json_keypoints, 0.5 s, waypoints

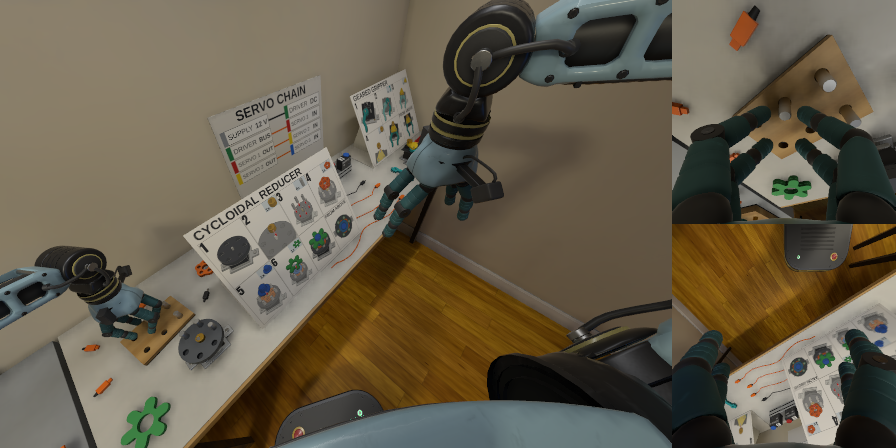R 344 -224 350, 0 0 -100, 0 100 0, 112, tips 19 -66 131, 19 66 131, -19 66 131, -19 -66 131. L 426 378 43, -18 -1 -98, 7 -100 0, 24, tips 19 20 131, 19 -20 131, -19 -19 131, -19 20 131. Base. Camera 128 -20 629, 63 -17 -76, -26 -96 0
{"right": {"points": [344.3, -224.2, 470.2, 344.1, -289.9, 350.1, 344.1, -158.2, 350.3], "thumb": [18.6, -65.8, 131.2], "index": [18.6, 65.7, 131.2], "middle": [-18.6, 65.7, 131.2], "ring": [-18.6, -65.7, 131.2]}, "left": {"points": [446.9, 379.2, 160.9, 427.2, 356.5, 42.7, 424.3, 400.0, 42.9], "thumb": [18.5, 19.8, 131.2], "index": [18.6, -20.0, 130.8], "middle": [-18.6, -18.9, 130.7], "ring": [-18.6, 19.6, 130.8]}, "base": [0.0, 0.0, 0.000]}

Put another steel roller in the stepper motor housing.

{"right": {"points": [344.1, -224.3, 470.2, 344.0, -289.9, 350.1, 344.0, -158.2, 350.4]}, "left": {"points": [446.7, 379.1, 158.3, 427.1, 360.8, 40.1, 424.7, 395.5, 40.2], "thumb": [18.5, 14.8, 131.2], "index": [18.6, -16.0, 130.8], "middle": [-18.6, -14.9, 130.7], "ring": [-18.6, 15.6, 130.8]}, "base": [0.1, 0.0, 0.000]}
